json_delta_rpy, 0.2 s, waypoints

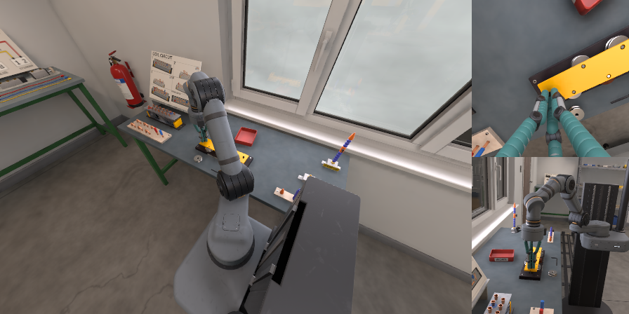R 479 -378 57, 1 0 -100, -96 -27 -1, 7. Base. Head -59 49. Camera -20 102 670, 34 -56 -75, -86 -51 0

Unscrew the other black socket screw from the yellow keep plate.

{"arm": {"position": {"x": 0.5, "y": -0.9, "z": -0.1}, "rotation": {"roll": 0.1, "pitch": 0.1, "yaw": 2.2}, "grip": 0.00}, "base": {"forward": -0.7, "left": -0.1, "turn_left": 0.0}, "head": {"pan": 0.4, "tilt": 0.1}}
